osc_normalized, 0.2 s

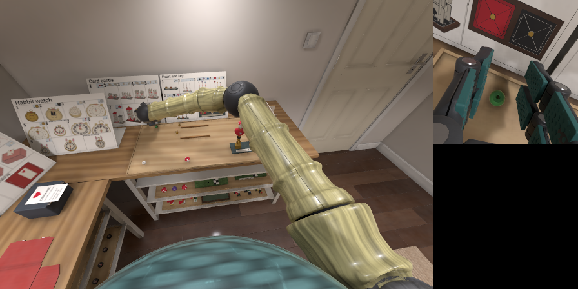R 972 279 68, 73 14 -67, 18 -98 -1, 38. Base. Head -7 45. Camera 131 -10 651, 70 -9 -71, -12 -99 0

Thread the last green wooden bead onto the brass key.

[0.003, 0.000, -0.113, -0.016, -0.010, 0.013, 0.32, 0.000, 0.000, 0.000, 0.000, 0.000]
